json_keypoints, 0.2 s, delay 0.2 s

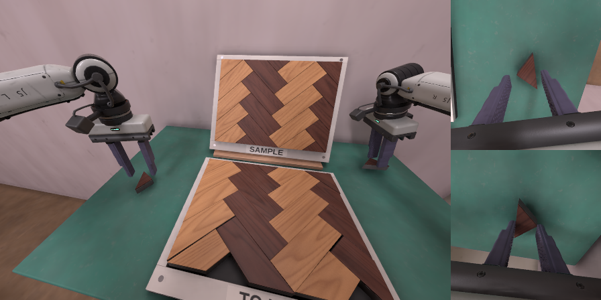R 606 -442 45, 0 -34 -94, 100 0 0, 36. L 436 297 59, 0 0 -100, -22 97 0, 53. Base. Camera 156 12 373, 79 11 -60, 14 -99 0
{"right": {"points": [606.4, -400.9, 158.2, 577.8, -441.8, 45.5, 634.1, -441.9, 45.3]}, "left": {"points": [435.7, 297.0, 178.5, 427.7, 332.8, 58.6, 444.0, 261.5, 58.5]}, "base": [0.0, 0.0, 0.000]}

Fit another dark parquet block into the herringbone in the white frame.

{"right": {"points": [583.0, -387.1, 189.2, 572.5, -428.0, 76.5, 592.5, -428.1, 76.4]}, "left": {"points": [435.7, 297.1, 178.5, 427.6, 332.9, 58.6, 444.0, 261.5, 58.5]}}
